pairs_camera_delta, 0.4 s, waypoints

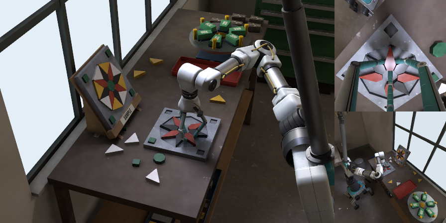R 85 98 1743, 1 79 61, -100 -3 5, 32, tips 0 -23 199, 20 11 199, -18 11 199. Base. Camera 1974, -1 -79 -61

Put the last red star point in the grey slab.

position x=+0 y=+1 z=+1 grip=+5 thumb thumb_x=+0 thumb_y=-3 thumb_z=+0 index index_x=+2 index_y=+2 index_z=+0 middle middle_x=-2 middle_y=+1 middle_z=+1 | base forward=+0 left=+0 turn_left=+0.0
